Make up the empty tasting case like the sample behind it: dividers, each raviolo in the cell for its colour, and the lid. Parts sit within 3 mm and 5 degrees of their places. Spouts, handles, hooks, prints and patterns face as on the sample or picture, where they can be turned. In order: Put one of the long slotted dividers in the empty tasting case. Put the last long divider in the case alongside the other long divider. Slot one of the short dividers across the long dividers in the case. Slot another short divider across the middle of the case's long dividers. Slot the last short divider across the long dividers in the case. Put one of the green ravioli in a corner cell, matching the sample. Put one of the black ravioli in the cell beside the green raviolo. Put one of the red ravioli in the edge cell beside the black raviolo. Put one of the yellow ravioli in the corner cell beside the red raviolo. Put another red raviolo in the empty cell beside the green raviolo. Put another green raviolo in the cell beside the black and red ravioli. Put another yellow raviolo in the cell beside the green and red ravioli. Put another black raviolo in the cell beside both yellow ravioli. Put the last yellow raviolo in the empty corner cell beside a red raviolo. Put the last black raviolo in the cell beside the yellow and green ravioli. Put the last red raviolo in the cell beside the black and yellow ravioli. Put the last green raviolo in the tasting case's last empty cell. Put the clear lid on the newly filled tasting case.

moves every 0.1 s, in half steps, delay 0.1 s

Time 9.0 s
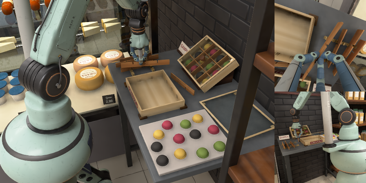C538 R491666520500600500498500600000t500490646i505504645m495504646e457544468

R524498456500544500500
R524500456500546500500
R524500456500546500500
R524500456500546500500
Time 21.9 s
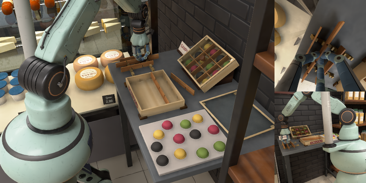C538 R491679550500600500527500404000t500491646i505505645m495504646e460563488

R499456498
R500450496m528482474
R501456487
R503470472499494498500
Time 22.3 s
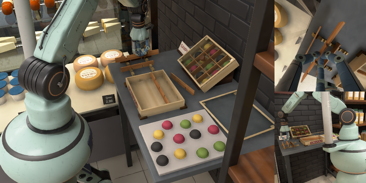C538 R491671549500600500527500404000t500491646i505505645m495505646e459558485

R503484453499484498500
R503494442498472501500
R505498437498460501500
R506500438500456500500
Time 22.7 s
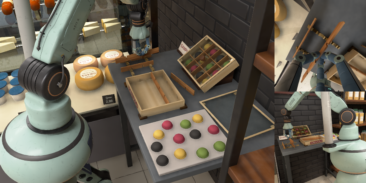C538 R492666540500600500539500408000t500491646i505505645m495505646e458552478

R506500438500456500500
R503500437498454501500
R503500437498454501500
R506500438498454501500
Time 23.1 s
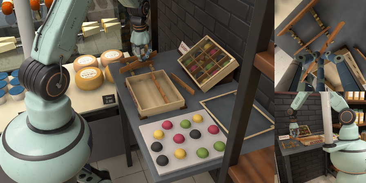C538 R493666526500600500568500427000t500491646i505505645m495505646e458546471

R506500438498454501500
R504500439498456501500
R503500437500454500500
R505500437500454500500
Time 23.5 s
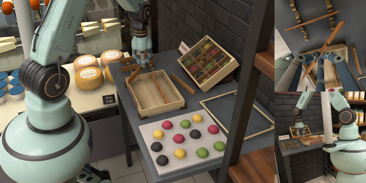C538 R494666512500600500589500454000t500491646i505505645m495505646e457541463

R505500437498454501500
R504500439498454501500
R504500439498454501500
R505500443500454500500
